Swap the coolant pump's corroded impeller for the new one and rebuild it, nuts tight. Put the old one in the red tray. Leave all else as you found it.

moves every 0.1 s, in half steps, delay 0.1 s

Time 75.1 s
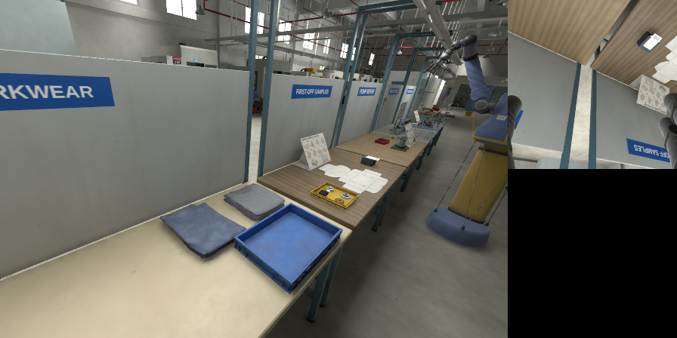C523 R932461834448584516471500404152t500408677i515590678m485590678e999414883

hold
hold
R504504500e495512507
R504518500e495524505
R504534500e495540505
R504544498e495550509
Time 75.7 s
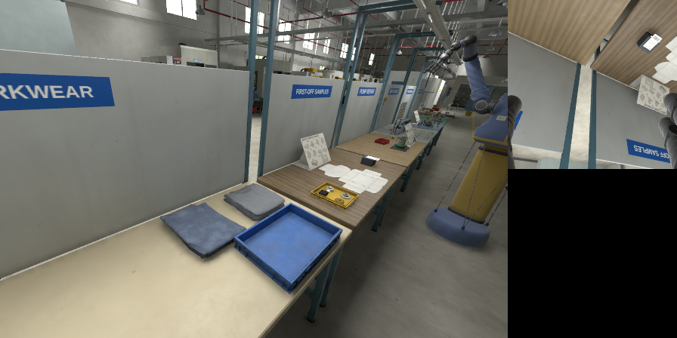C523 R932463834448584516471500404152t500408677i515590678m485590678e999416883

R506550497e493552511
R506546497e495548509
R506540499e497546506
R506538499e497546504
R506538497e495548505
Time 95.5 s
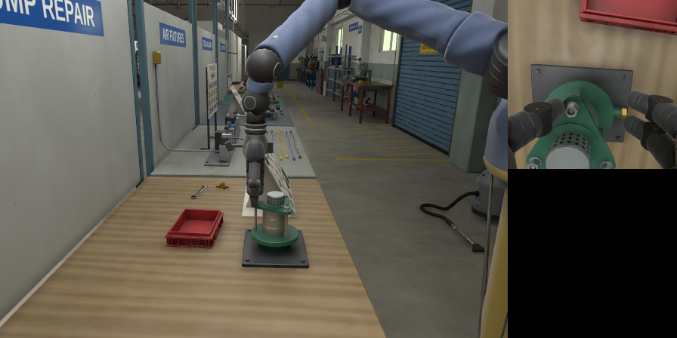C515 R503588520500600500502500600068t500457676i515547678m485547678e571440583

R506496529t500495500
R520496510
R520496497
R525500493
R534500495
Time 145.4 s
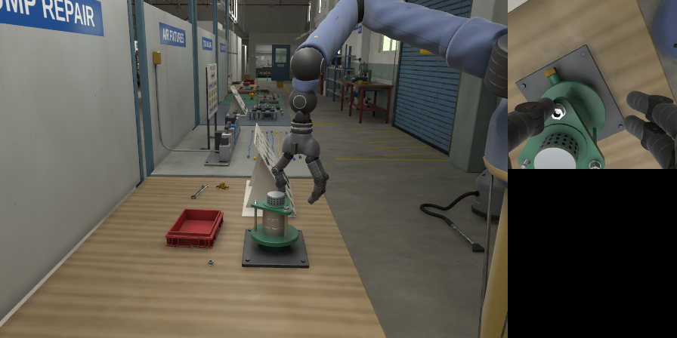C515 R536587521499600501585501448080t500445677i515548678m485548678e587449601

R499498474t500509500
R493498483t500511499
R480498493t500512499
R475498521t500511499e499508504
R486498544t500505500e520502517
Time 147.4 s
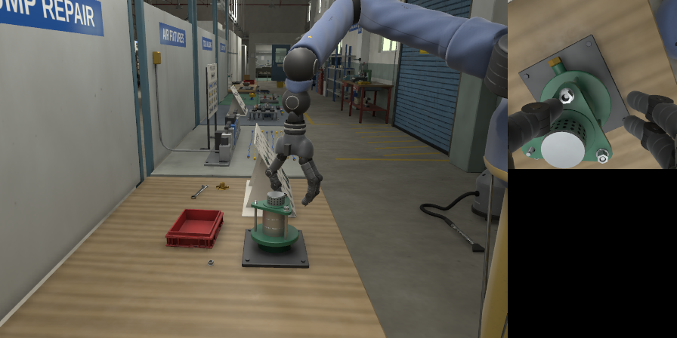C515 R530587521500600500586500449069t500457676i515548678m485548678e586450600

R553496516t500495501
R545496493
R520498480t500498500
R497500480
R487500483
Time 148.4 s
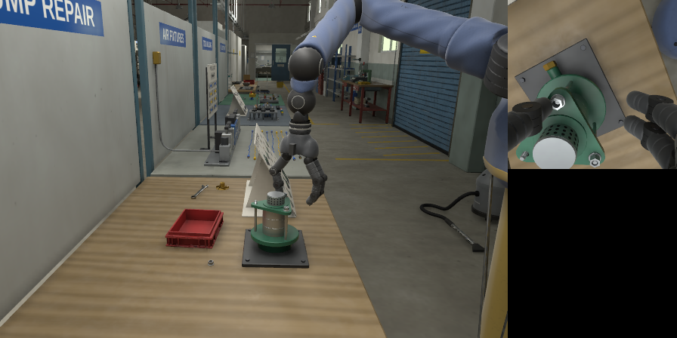C515 R534587517499600501586501448081t500444677i515548678m485548678e584449599

R480498493t500512500e481514492
R476498522t500511500e500506503
R486498544t500504500e521500515
R522496538t500497500e534494522
R554496514t500495500e530496519
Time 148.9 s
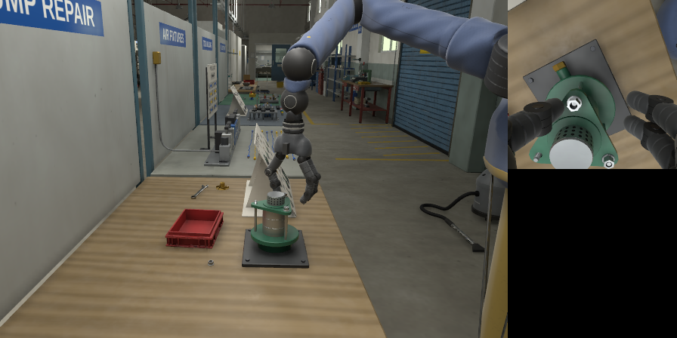C515 R531587522500600500586500449069t500456677i515548678m485548678e586450600

R545496493
R518498481t500498500
R497500480
R487500483
R484498478
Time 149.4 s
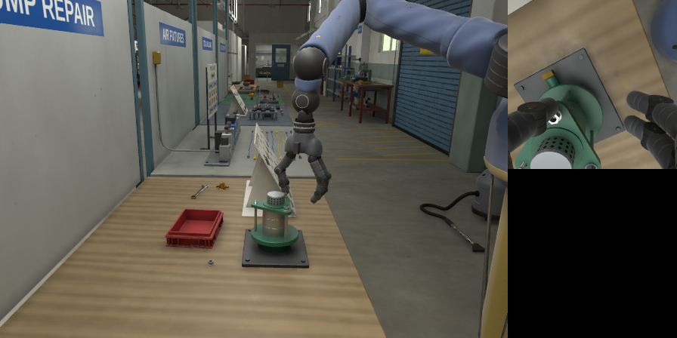C515 R537587522500600501585501448077t500449677i515548678m485548678e588449602

R487498471t500503500
R492498470t500506500
R499500474t500510500
R491498481t500512499
R480498493t500513499
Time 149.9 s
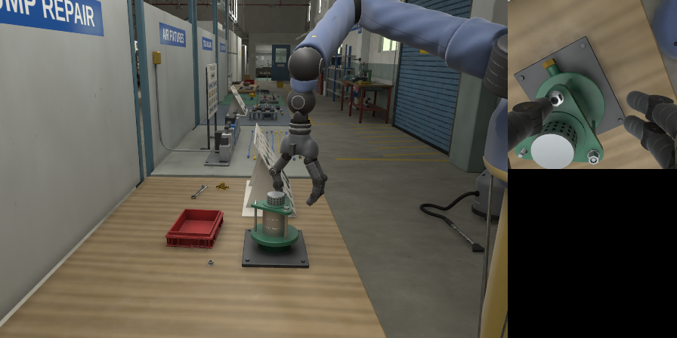C515 R534587517499600500586501448081t500445677i515548678m485548678e585450600

R478498521t500511499
R483498544t500504500e518502516
R490496537t500497501
Rt500495501
R500498500t500495500
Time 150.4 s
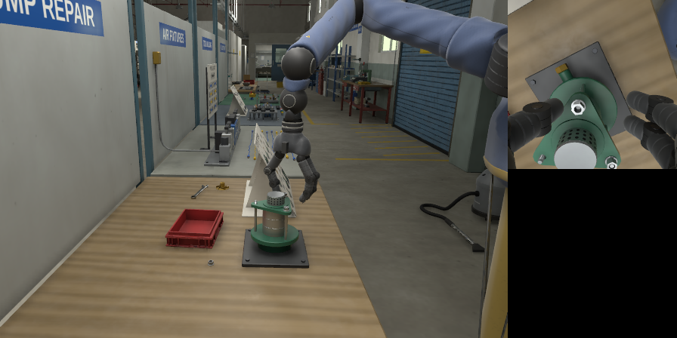C515 R530587523500600500586500449071t500454677i515548678m485548678e587449601

hold
R507498497
R533498499
R557498499
R546496491
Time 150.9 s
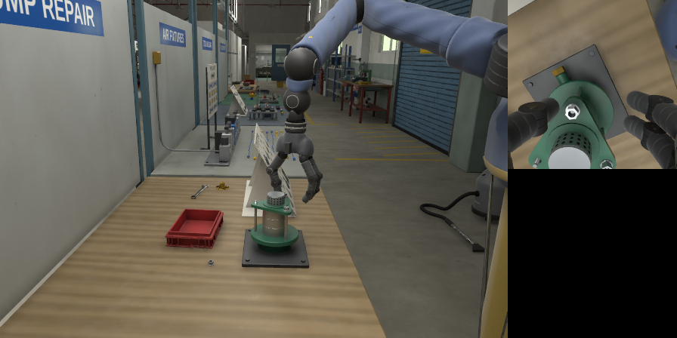C515 R534587523500600500586500449074t500451676i515548678m485548678e588449602

R518496481
R496500482
R487500483
R484498478t500502500
R487498471t500504500e474518489
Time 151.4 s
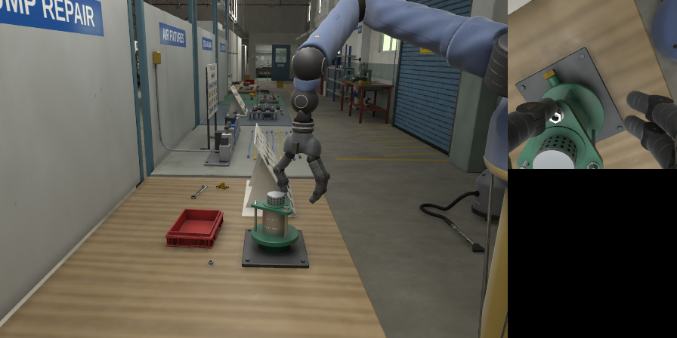C515 R537587522499600501585501448078t500447676i515548678m485548678e588448602

R494500471t500507500
R500500476t500510500
R492498484t500511500
R481496496t500512500
R476498522t500509500
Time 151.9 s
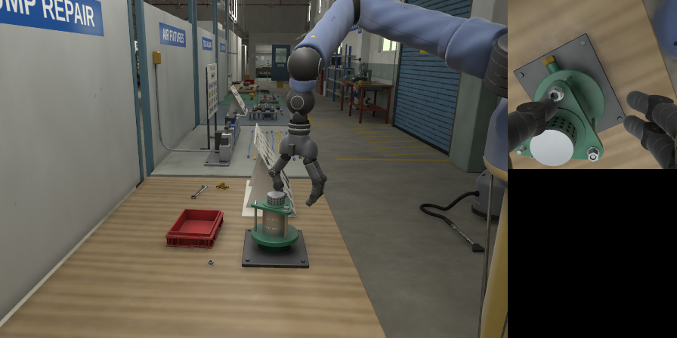C515 R533587516500600500586501449074t500451677i515548678m485548678e584450599

R481498543t500501500
R490498537t500496500
hold
hold
Rt500498500
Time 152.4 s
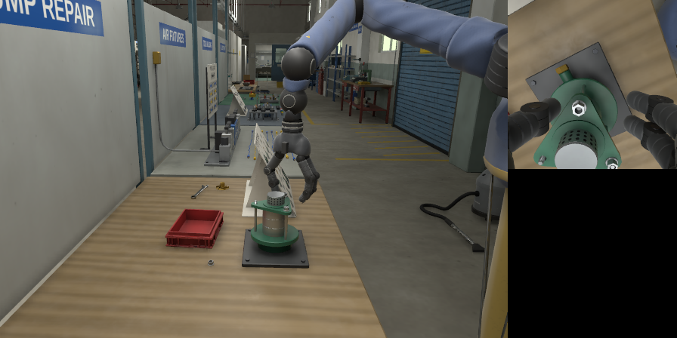C515 R530587523500600500586500449073t500453677i515548678m485548678e586449601

Rt500504493i500496495m500496495
R498496503t500509489i500488484m500488484
R495496506t500512484i500488483m500488483
R493498510t500511488i500490488m500489488
R492498511i500490496m500490496
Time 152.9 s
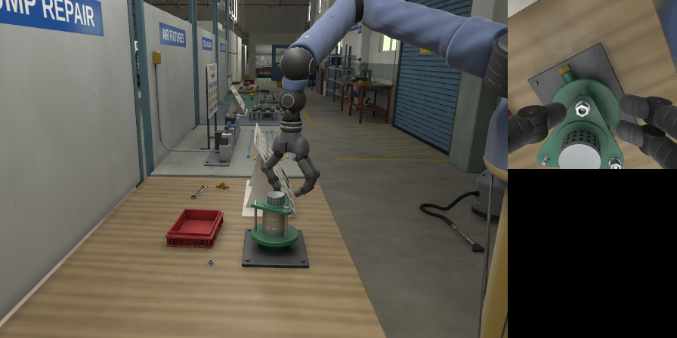C515 R529587524500600500586500449046t500465661i515533661m485533661e587448601

R492498511i500489499m500490499
R494498508t500502500i500495500m500494500
R498500503t500504501i500495500m500495500e494512501
R500502500t500506500
R501504498500504500500t500502500i500500499m500499500
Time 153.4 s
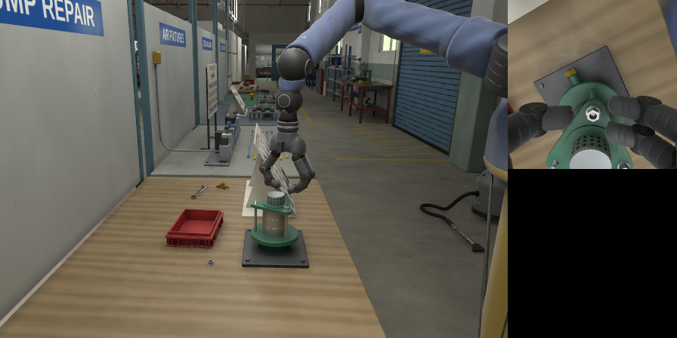C515 R527587526500600500586500449029t500472659i515523660m485523660e587449601

R501506498500508500500t500503499i500499499m500498499
R502506497500516500500t500501500i500499500m500499500
R502506497500522500500t500502499i500497500m500497499
R502508497500524500500t500503500i500499501m500499500
R502508497500526500500i500499500m500499500
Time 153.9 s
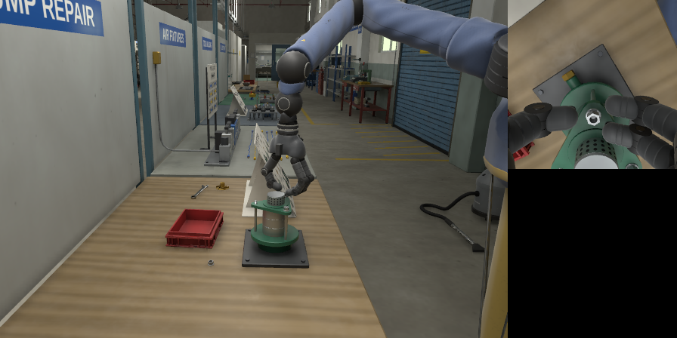C515 R527590526500600500577500437024t500475658i515521660m485521660e587451602

R504506498500524500500i500501500m500501500
R504504498500522500500
R502502497500514500500
R502498497500508500500
hold
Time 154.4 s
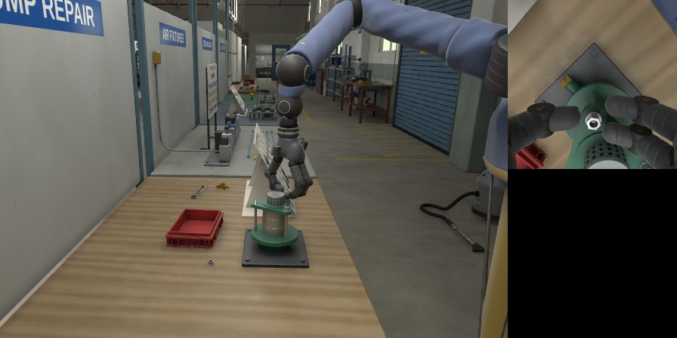C515 R527591526500600500566500425023t500477658i515522660m485522660e586452602

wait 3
Rt500504500i500496500m500496500
Rt500505500i500495500m500495500
hold
Rt500503500i500495500m500495500
Rt500503500i500495500m500495500
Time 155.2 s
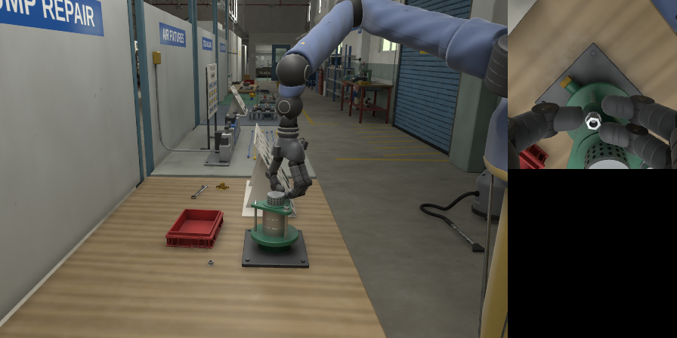C515 R528591526500600500566500425014t500481658i515518660m485517660e586452602

Rt500503500i500495500m500500501
R501498498t500504500i500495500m500501499
Rt500499500i500495500m500501499
Ri500495500
Rt500500499i500500499m500499500
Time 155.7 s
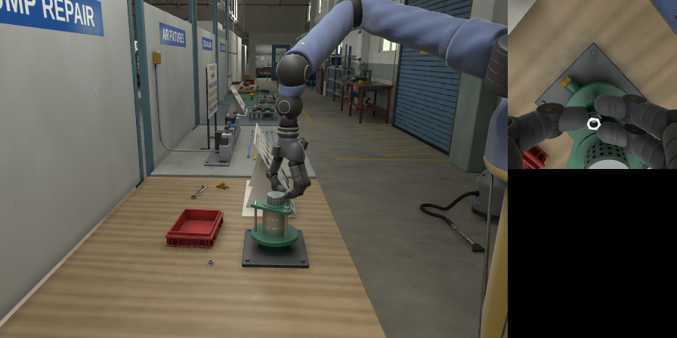C515 R527591526500600500566500425007t500485659i515511660m485517660e586452602

Rt500504498i500500499m500497499
Rt500503500i500498500m500497500
Rt500500501i500500501m500500501
Rt500502499i500499500m500498499
Rt500504497i500498498m500496497
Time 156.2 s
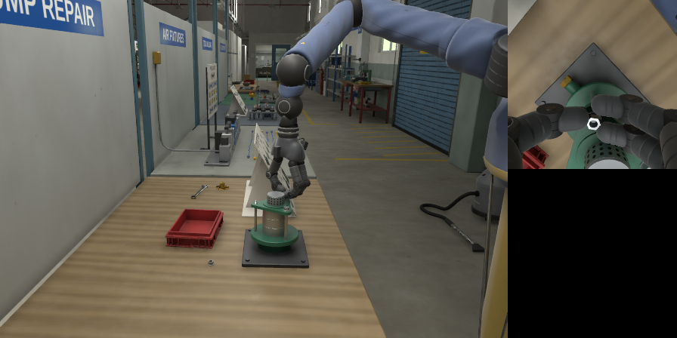C515 R527591526500600500566500425005t500485659i515508660m485516660e586452602

Rt500506497i500497498m500495497
R502498497500496500500e494512501
R501498498500478500500t500506497i500497499m500494498
R501498498502458501500t500507496
R500498500502442501500
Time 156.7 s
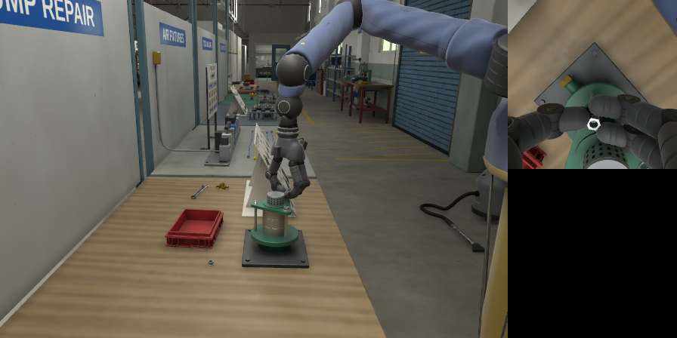C515 R527591526500600500570500429003t500485658i515505658m485516660e586453602

R498498499500432500500m500493497e489490487
R498496499500428500500
R498496499502428501500e489492487
R498496499502428501500
R498498499500428500500
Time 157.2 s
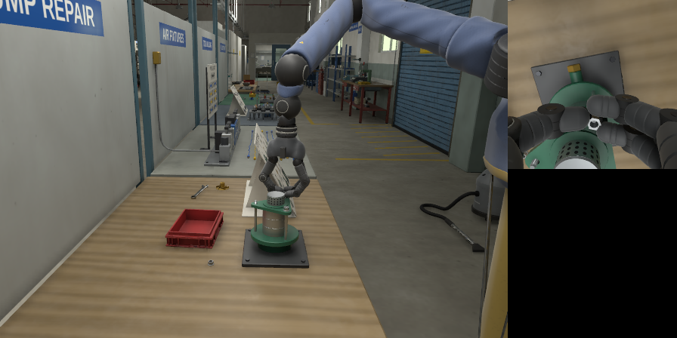C515 R526591527500600500598500480002t500486658i515504657m485516660e585448599

R498496499500434500500e490492490
R500496497502442501500
R501492498502464501500
R503490500
R503484500
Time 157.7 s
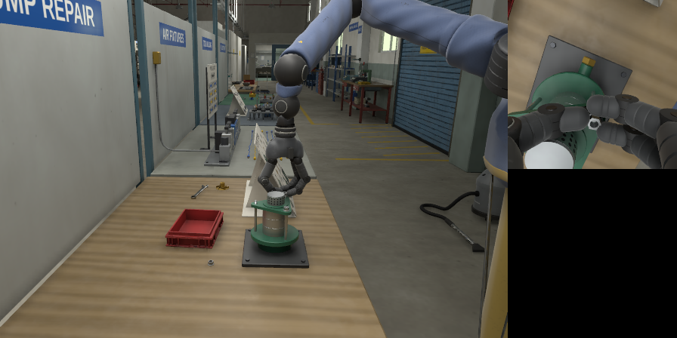C515 R525591526500600501595500532002t500486658i515504657m485516660e584445597

R501480498
R501474498
R501472498
R501480498
hold
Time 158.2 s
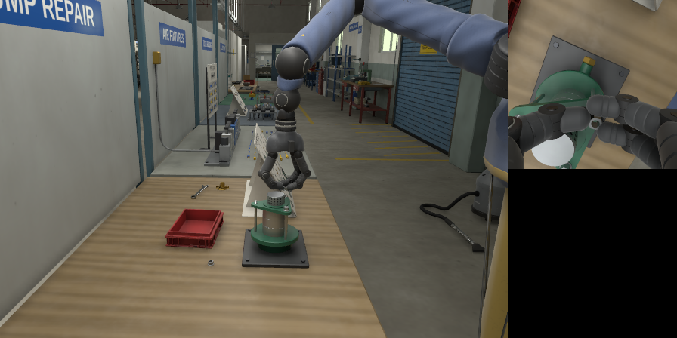C515 R526586526500600501594500533001t500486658i515504657m485516661e586442597

hold
R502472494498504499500
R504448484498514499500
R510450455500538500500e491508499
R515474427500562500500e464530489
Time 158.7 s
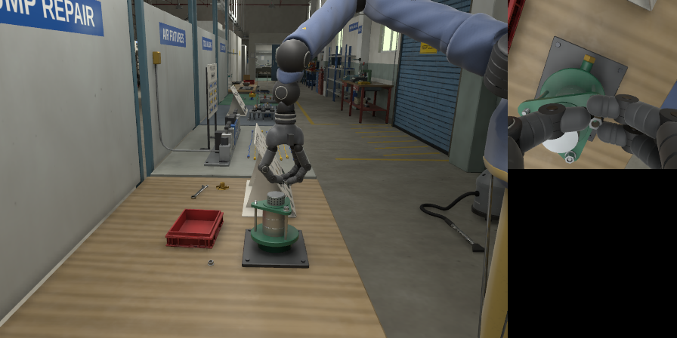C515 R526580525500600500596500529001t500487658i515504657m485516661e588440597

R515492410500576500500
R514498409498580499500
R518498410500578497500
R520496411500578497500
R519498412500578500500e436542462
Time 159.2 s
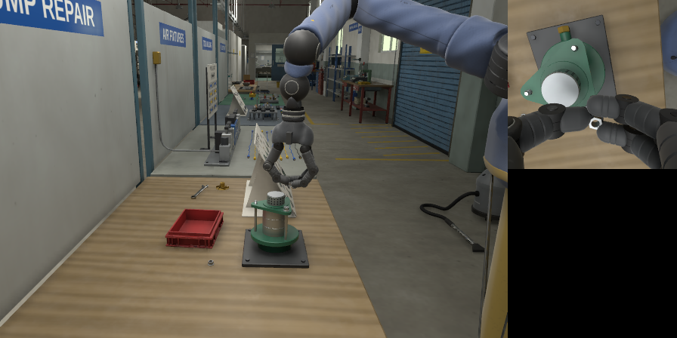C515 R529577505500600500594500465001t500487658i515504657m485516661e577447592

R519500412500578500500e436546459
R517510411498578499500e433546452
R516526413498578499500e429552444
R517548418498574499500
R516572430500564500500
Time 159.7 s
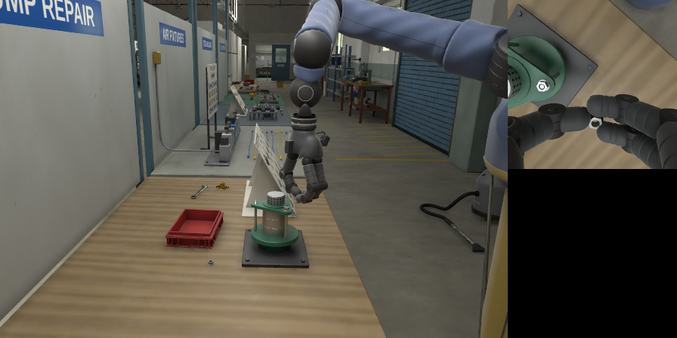C515 R533579482500600500548500412001t500487658i515504657m485516661e560458581

R514590443500552500500
R509600453500542500500
R509604464498532499500
R509604477497522500500e466546455
R505596489499514502500
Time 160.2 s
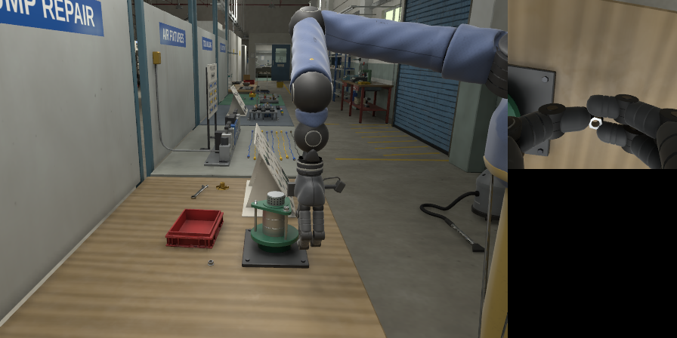C515 R536604467501600501505501400001t500487658i515504657m485516661e544471564

R504582498
R503564502
R503546502
R503528502
R502512501t500505498
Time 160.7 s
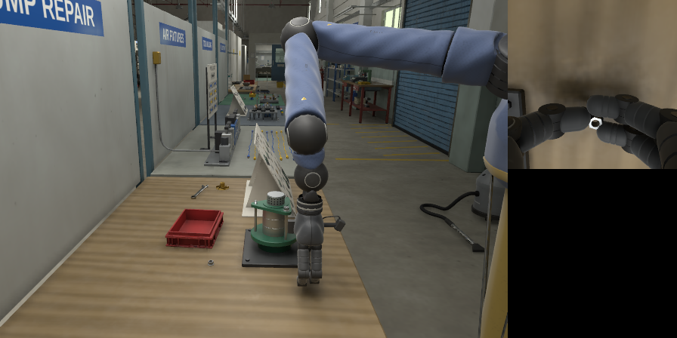C515 R536625466501600501499501400001t500487658i515504657m485516661e538479555

R502500501t500503499i500501501m500494497
Rt500502500i500502502m500495498
Rt500502499
hold
hold
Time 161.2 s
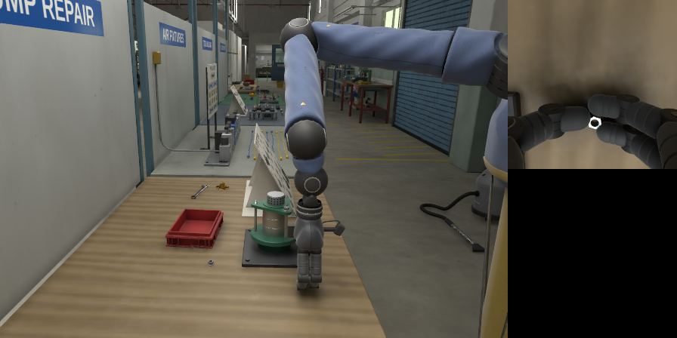C515 R536626466500600500499500400002t500486659i515505659m485515661e538479555

R503494502
R505494504
hold
hold
hold
R503500500
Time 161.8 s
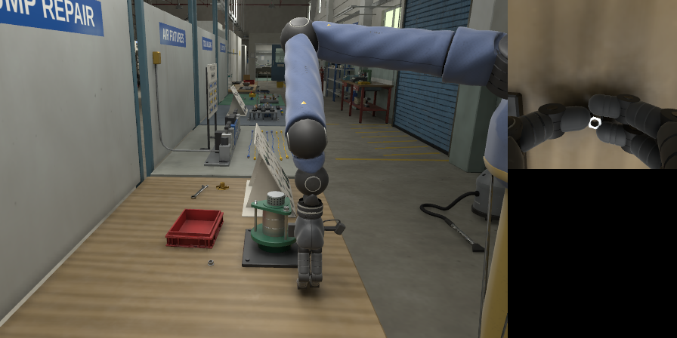C515 R537626466500600500499500400002t500486659i515506659m485515661e539479556

R502504501
R502508501
R502508501
R503508500
R502496501
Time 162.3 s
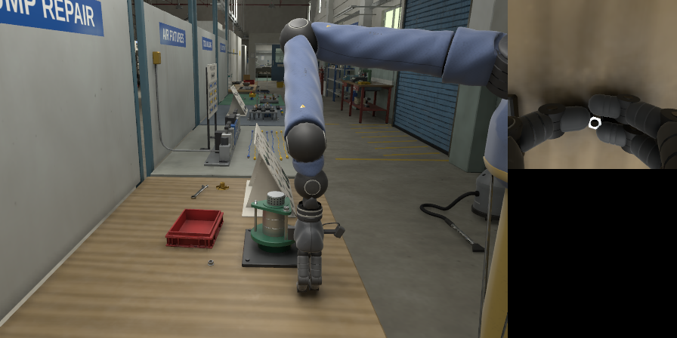C515 R537628466500600500499500400002t500486659i515506659m485515660e538479555

hold
hold
hold
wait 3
R504498501t500501499m500498499
Rt500499500m500501500
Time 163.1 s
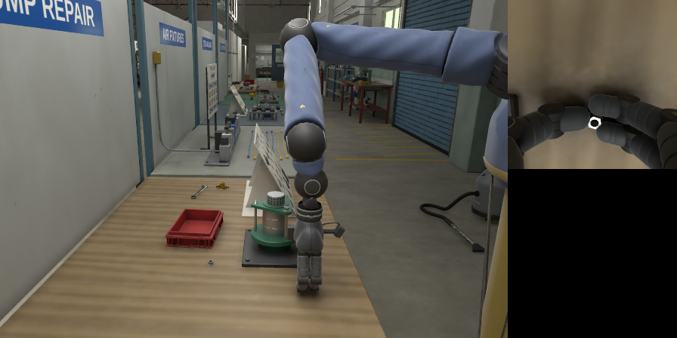C515 R536628466500600500499500400002t500486659i515506659m485515660e538479555

Rt500498500i500502500m500502500
Rt500497500i500504500m500503500
Rt500496500i500505500m500504500
R502496501t500492500i500514500m500509500
Rt500484500i500517500m500518499
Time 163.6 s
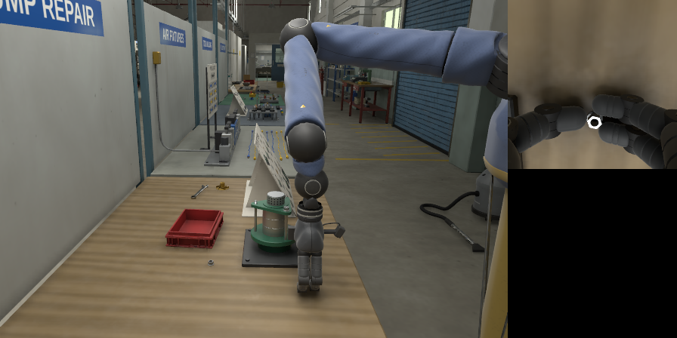C515 R537628466500600500499500400010t500482659i515510659m485518660e538479555

Rt500480504i500524507m500524510
Rt500482513i500523517m500524518
Rt500478518m500519517
Rt500482515i500514512m500520514
Rt500484509i500514507m500522509
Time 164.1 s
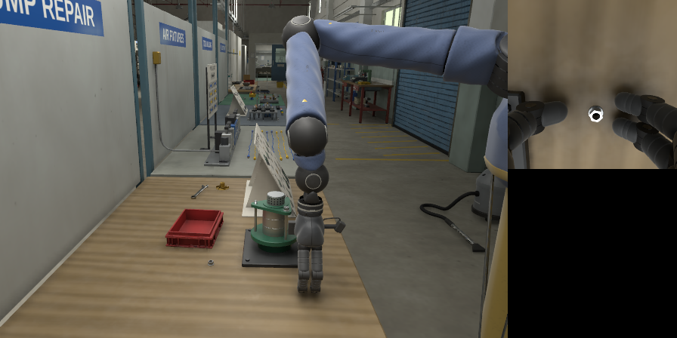C515 R537624466500600499499499400052t500462671i515535673m485536673e539478556

Rt500485505i500517506m500521506
Ri500516504m500521504
Rt500485501i500515503m500522503
Rt500487501i500515503m500523503
Rt500488501i500515503m500523502
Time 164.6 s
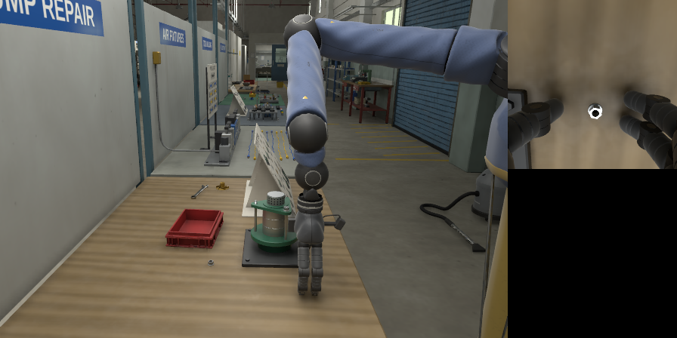C515 R537623466500600498499498400066t500456675i515545678m485543678e540477557

Ri500515502m500524501
R502524497t500489501m500522500
R502508497t500489502i500514501
R504484498t500494501i500508500m500507498
R504456498t500502501i500502499m500495499
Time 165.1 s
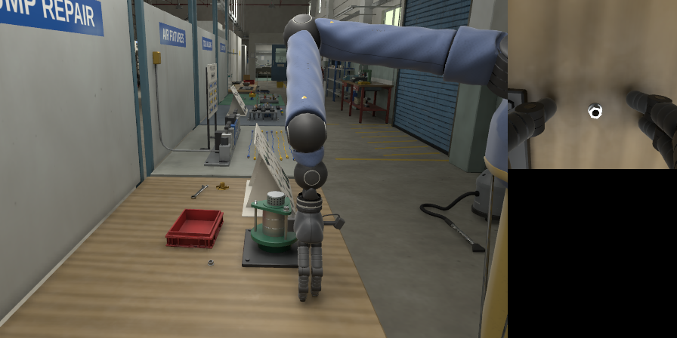C515 R536622466501600499499499400093t500446676i515554680m485567679e540477558

R504430501503502502500i500497498m500492499
R505418504502504501500t500504500i500496499m500489500
R501418508502508501500i500497500m500489500
R495420514500512500500i500497500m500488500e523480529
R492424519501516498500t500503500i500497500m500499500e526480536
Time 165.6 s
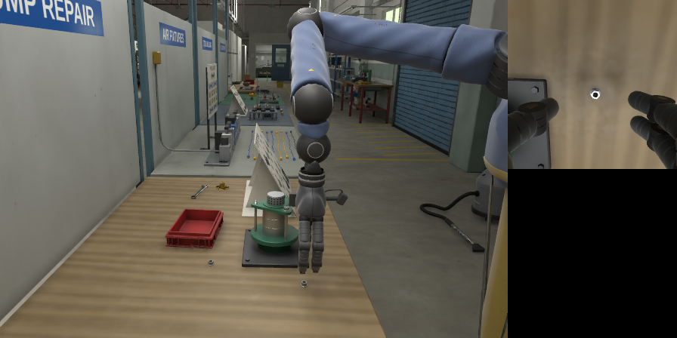C515 R536603467499600500494500400077t500451676i515549678m485552678e545470565

R488426523501520498500t500508500i500494500m500498500e527478534
R490426527501522498500t500501500i500499500m500499500
R489426529500526500500t500497500i500501500m500495500
R486432537500532500500e537442527
R480438545500538500500t500498500e542438528
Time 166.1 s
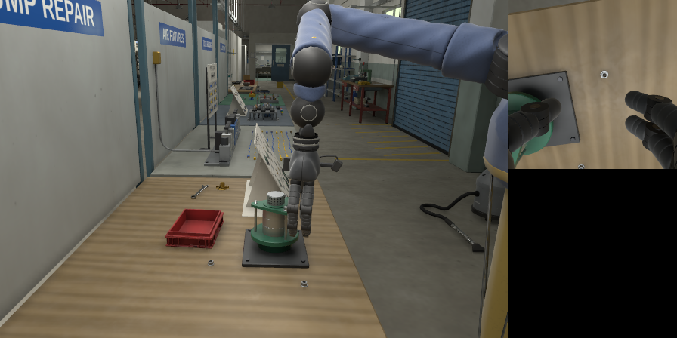C515 R533586474500600500475499403073t500452676i515546678m485549678e552464573

R476452554501544498500
R472466559501550498500
R469480564500554500500
R468490565500556500500
R472498563500556500500
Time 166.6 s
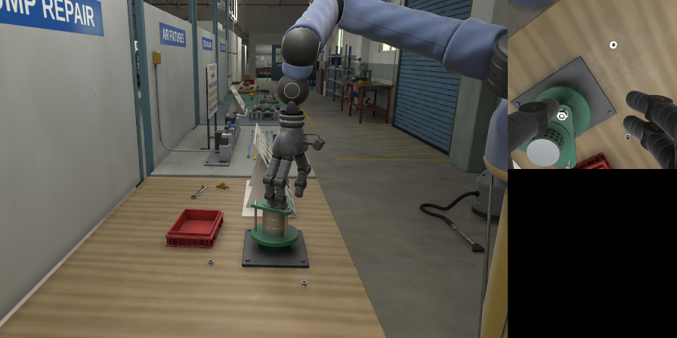C515 R525577488500600500436500423073t500451676i515547678m485548678e563453581

R473504557500552500500
R480514545500540500500
R487526528500524500500e501516508
R495536514502512501500
R499536504
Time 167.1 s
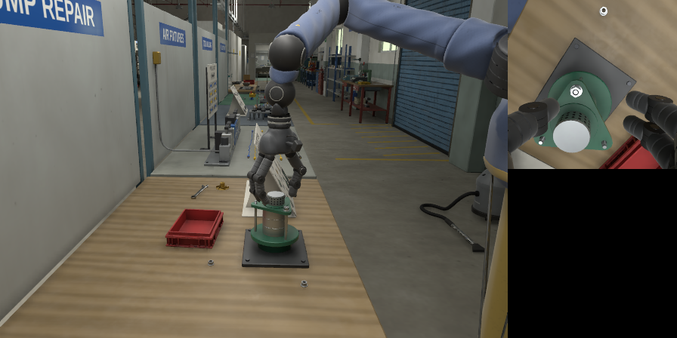C515 R519581500501600500413500450073t500451676i515547678m485548678e569451587

R501526498
hold
hold
hold
hold
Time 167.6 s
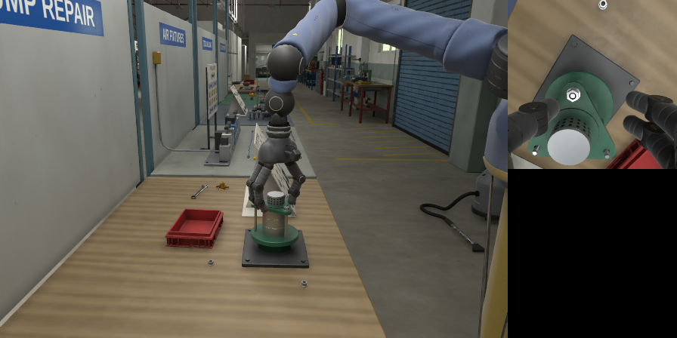C515 R519586500500600500413500451073t500451676i515547678m485548678e567453586

hold
R501498498
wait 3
R501500498
R495502496
R492502497
R494504498
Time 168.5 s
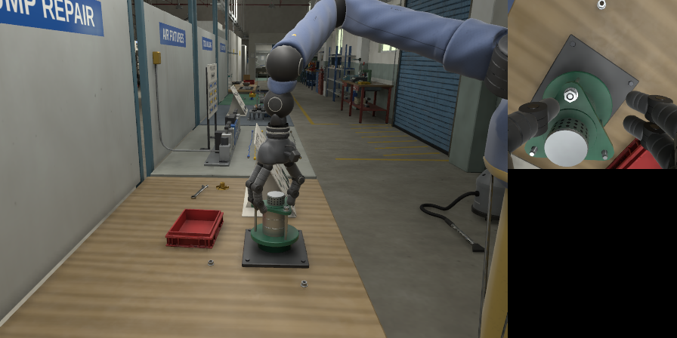C515 R518587500500600500413500451073t500451676i515547678m485548678e566454585

R498506499
R501508498
R503508500
R503496500
hold
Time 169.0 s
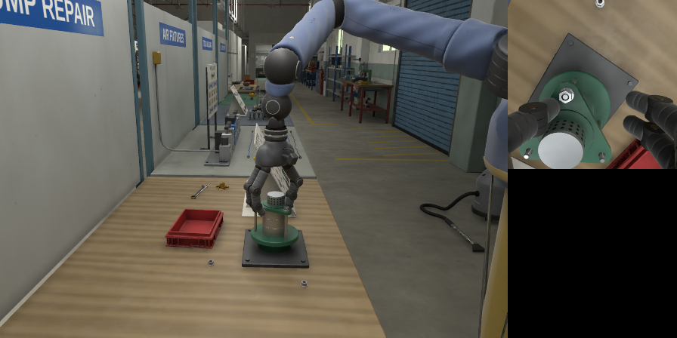C515 R518588500501600501413501451073t500452676i515547678m485548678e565454585

hold
R503498500
hold
hold
R522498494
R538496485
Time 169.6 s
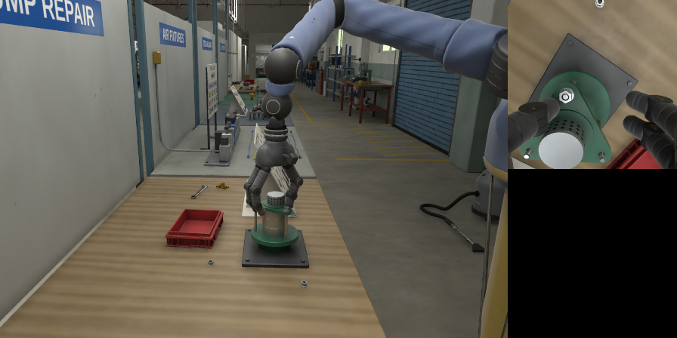C515 R518588500500600500413500451073t500451676i515547678m485548678e566454585

R519496464
R487496449
R474500464498500499500
R479500492
R489496512
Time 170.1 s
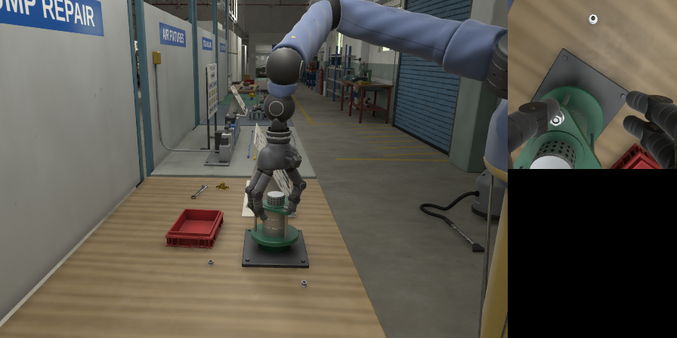C515 R518588492501600500413500451075t500450676i515547678m485547678e561456581

R499496519
R495498524t500504500
R490500525t500505500
R483500520
R483502513t500508500e500506503
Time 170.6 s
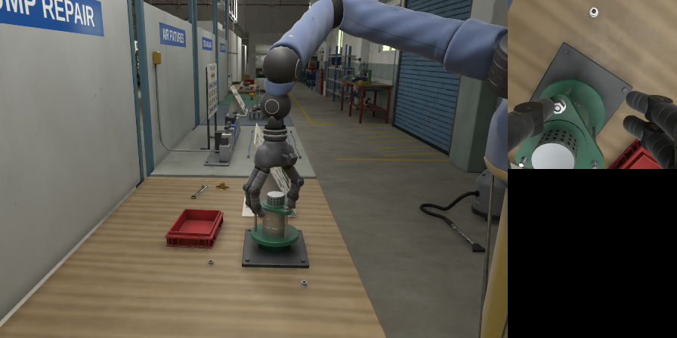C515 R517587496501600500412501452079t500446676i515547678m485547678e563455582

R496502516t500510500e507504510
R510502520t500511500e516498516
R536500509t500510500e517496514
R551496487e509500509
R527496463t500501500e482512484
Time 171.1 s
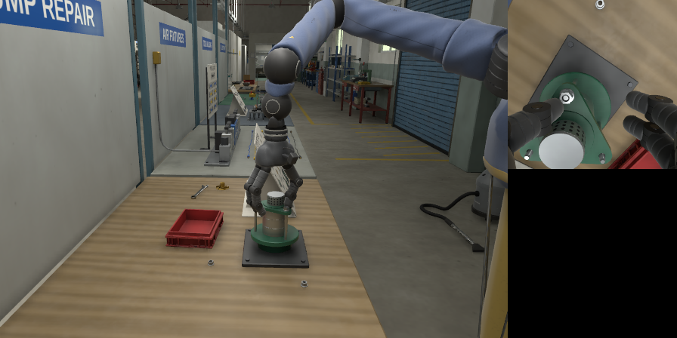C515 R519588499501600500413500451068t500457676i515547678m485547678e566454585

R491498447t500497500e460522466
R474500464t500495500e467518471
R477500494t500495500e487510491
R491496513
R498496520
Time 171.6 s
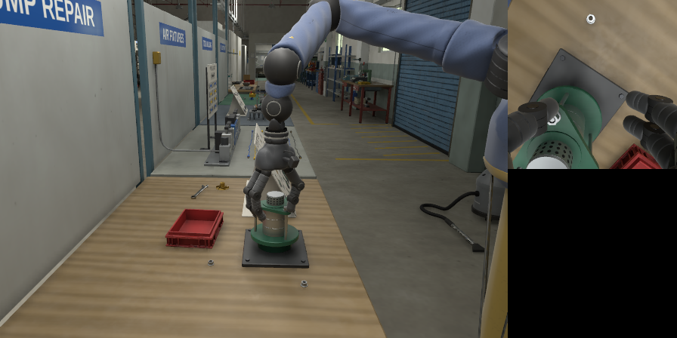C515 R517588492501600499412500452075t500450677i515547678m485547678e562457582

R496496526
R489496532
R485498528
R483502520t500507500
R493502520t500509501
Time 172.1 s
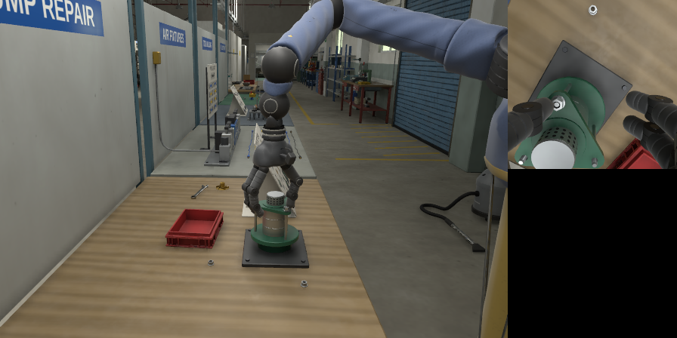C515 R516587497501600500412501453080t500444676i515547678m485547678e563456583

R509500521t500510501
R537498507t500509500
R551498487
R527498463
R493498448t500498500
